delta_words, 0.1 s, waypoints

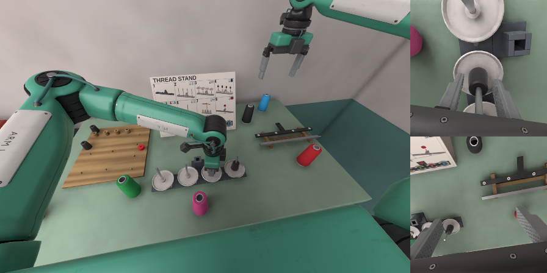R 260 215 500, 0 100 0, 99 0 16, 110. L 25 486 273, 0 100 0, 9 0 100, 44. Base. Camera 1317, 0 74 67, 100 0 0

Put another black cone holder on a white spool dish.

R right 0 tipaway 0 L left 16 up 47 away 4 tipaway 0 B500500499
